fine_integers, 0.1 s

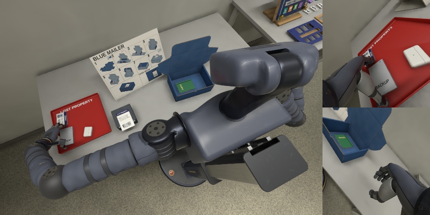R 279 -420 167, 0 0 -100, 94 34 0, 38, tips 15 20 124, 21 73 125, 4 73 125, -12 74 122, -27 76 109. L 374 706 25, 0 0 -100, -99 13 0, 96, tips 15 20 119, 21 -114 120, 4 -114 121, -12 -115 117, -28 -112 97. Base. Camera -13 254 880, 35 -15 -92, -41 -91 -1
27861,-42007,16735,-18086,-25664,8,3763,1503,2043,12399,2063,7295,12544,382,7317,12504,-1245,7354,12185,-2743,7553,10937,37428,70606,2541,-20762,23559,-21,9600,1545,2004,11894,2102,-11405,12015,366,-11429,12068,-1232,-11505,11679,-2782,-11183,9678,0,0,0

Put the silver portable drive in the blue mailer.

27839,-42034,16725,-18087,-25664,4,3794,1563,2006,12381,2060,7266,12462,388,7257,12523,-1242,7358,12181,-2735,7570,10936,37433,70617,1626,-20737,23571,-27,9600,1551,2046,11881,2102,-11405,11915,365,-11421,12078,-1239,-11523,11668,-2774,-11230,9727,-4,0,0
